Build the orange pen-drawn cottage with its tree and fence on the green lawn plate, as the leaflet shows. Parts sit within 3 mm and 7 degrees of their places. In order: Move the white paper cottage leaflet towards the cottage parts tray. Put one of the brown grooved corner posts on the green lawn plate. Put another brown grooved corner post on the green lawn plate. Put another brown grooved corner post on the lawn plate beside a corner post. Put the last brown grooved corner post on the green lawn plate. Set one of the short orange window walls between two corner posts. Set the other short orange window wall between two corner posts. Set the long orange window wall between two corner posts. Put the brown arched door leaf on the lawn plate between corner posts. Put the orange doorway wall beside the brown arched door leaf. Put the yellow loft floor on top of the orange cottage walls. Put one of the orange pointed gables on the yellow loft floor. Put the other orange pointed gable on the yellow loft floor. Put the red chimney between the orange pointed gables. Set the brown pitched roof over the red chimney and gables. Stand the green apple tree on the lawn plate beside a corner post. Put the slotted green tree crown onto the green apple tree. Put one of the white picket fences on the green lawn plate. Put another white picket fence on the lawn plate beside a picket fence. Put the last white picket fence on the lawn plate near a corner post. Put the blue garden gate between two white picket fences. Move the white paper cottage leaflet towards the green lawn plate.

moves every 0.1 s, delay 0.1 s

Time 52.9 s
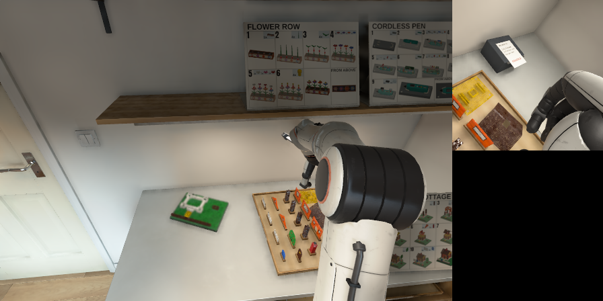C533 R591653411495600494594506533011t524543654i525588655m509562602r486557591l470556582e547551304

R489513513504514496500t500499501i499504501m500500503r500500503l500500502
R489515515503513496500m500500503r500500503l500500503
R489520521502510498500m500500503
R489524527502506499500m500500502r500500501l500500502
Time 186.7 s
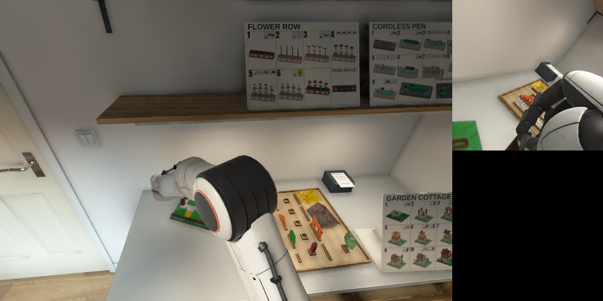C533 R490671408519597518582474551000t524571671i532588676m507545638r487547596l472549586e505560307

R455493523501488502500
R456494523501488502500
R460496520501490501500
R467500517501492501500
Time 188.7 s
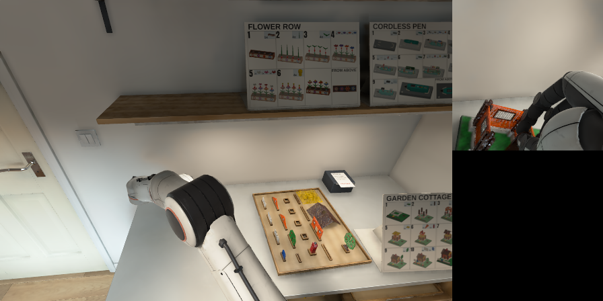C533 R458683424512596525567473569000t524571671i532588676m507545638r487547596l472549586e491577315

R501513499
R501508499
hold
hold
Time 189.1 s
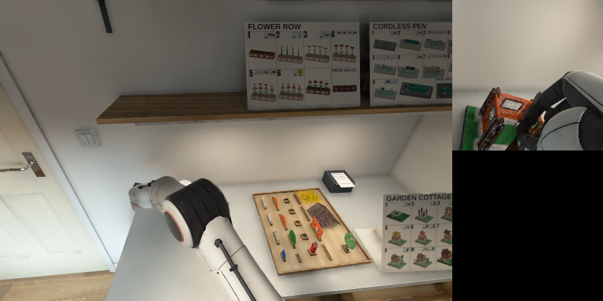C533 R458690424512596525567473569000t524571671i532588676m507545638r487547596l472549586e490580317

hold
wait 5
R501498500501500500500
R501499501
R501501501501500499500
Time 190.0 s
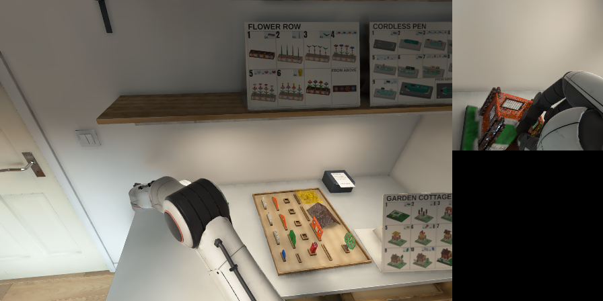C533 R458689424512596526567473569000t524571671i532588676m507545638r487547596l472549586e490580317

R501502501
R502502500
R502502500
R502502500
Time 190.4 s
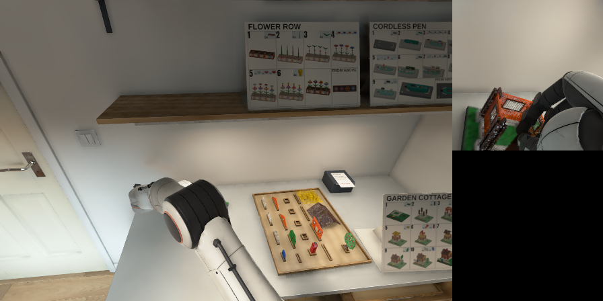C533 R458691425513596526567472569000t524571671i532588676m507545638r487547596l472549586e489582318

R501502500
R501501500
R501501500
R501502499
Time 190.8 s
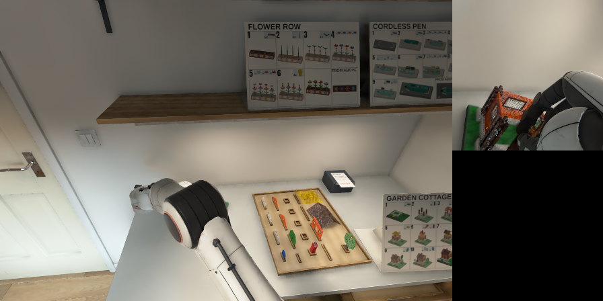C533 R458692425513596526567472569000t524571671i532588676m507545638r487547596l472549586e489582318

R501503498
R501499499
R502498499
hold
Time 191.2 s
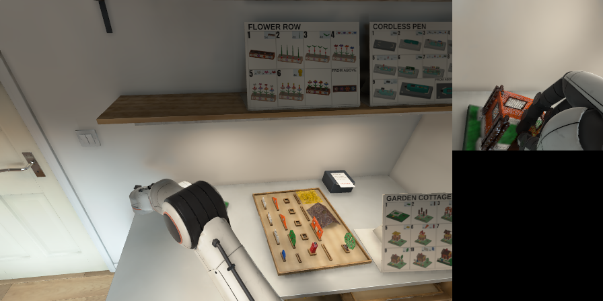C533 R458692425513595527567472569000t524572671i532588676m507545638r487547596l472549586e489583318

hold
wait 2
R501497499
R501494499
R501492499
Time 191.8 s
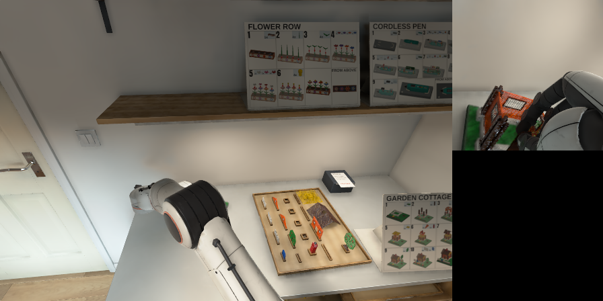C533 R458692425513596526567472569000t524572671i532588676m507545638r487547596l472549586e489582318

R501493499
hold
R501498499
hold
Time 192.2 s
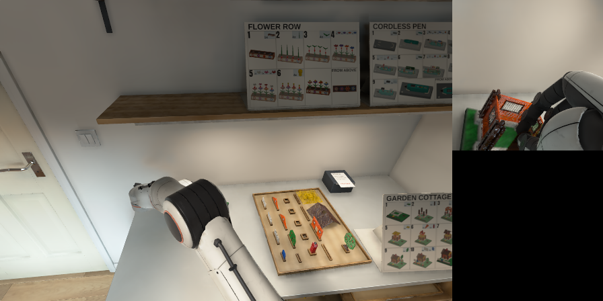C533 R458689425513596526567472569000t524572671i532588676m507545638r487547596l472549586e490581317

hold
R501499498500500502500
R500500497500500504500
R501500497501500504500
R501501499
R501501501
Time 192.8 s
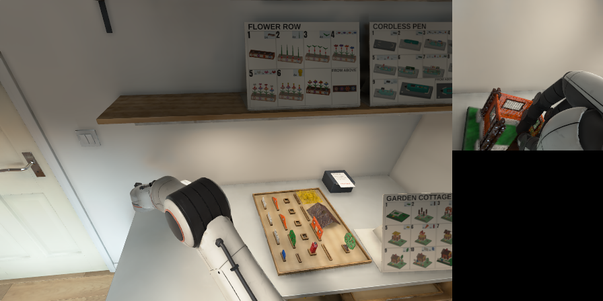C533 R458690424509596527568474569000t524572671i532588676m507545638r487547596l472549586e490579317

R502502501
R502502501
hold
R501501500
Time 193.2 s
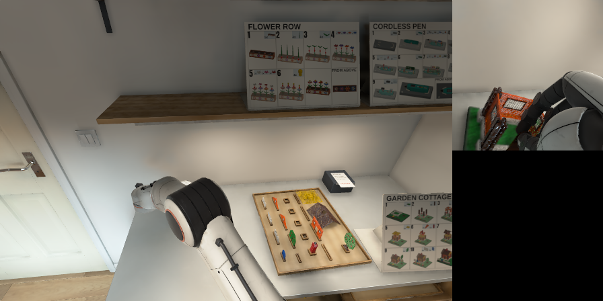C533 R458691425509596527568474569000t524572671i532588676m507545638r487547596l472549586e490580317

R501501500
R501502500
R501502499
R501504498
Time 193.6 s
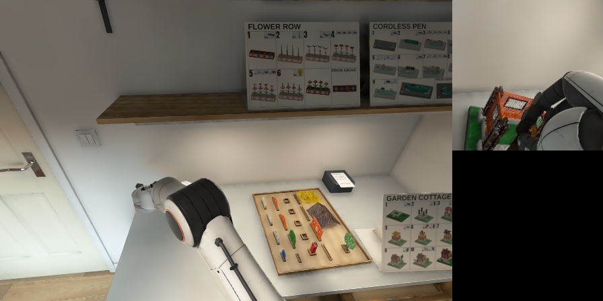C533 R458692425509596527568474569000t524572671i532588676m507545638r487547596l472549586e490581318

R501499499
hold
hold
hold
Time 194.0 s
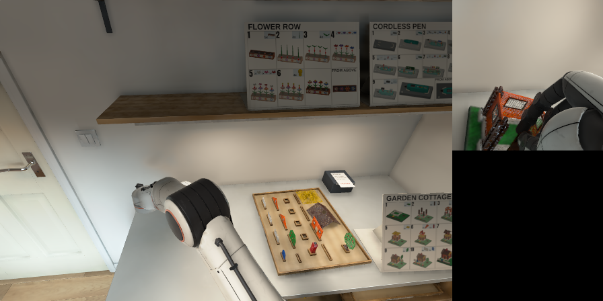C533 R458692425509596527568474569000t524572671i532589677m507545638r487547596l472549586e490581318

R501498499
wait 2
R501499499
R501500499
hold
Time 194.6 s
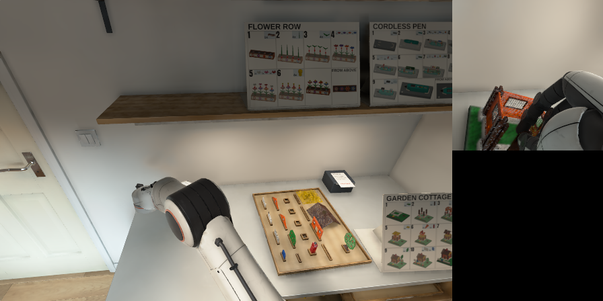C533 R458692425509596527568474569000t524572671i532589677m507545638r487547596l472549586e490581318

R501500499
R501500499
R501501499
hold
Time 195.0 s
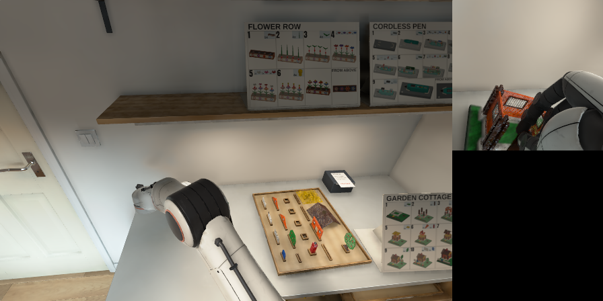C533 R458693425509596527568474569000t524572671i532589677m507545638r487547596l472549586e490581318

R501500499
R501500499
R501501499
hold
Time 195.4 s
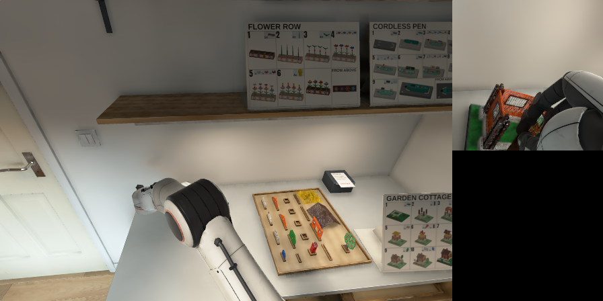C533 R458693425509596527568474569000t524572671i532589677m507545638r487547596l472549586e490582318

R501500499
R501500499
hold
R501500500
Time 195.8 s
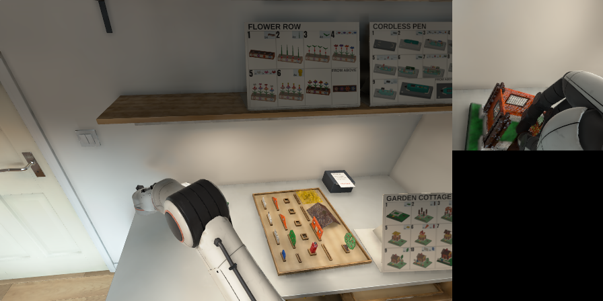C533 R458694425509596527568474569000t524572671i532589677m507545638r487547596l472549586e490582318

R501500500
R501500499
R501500499
R501500499
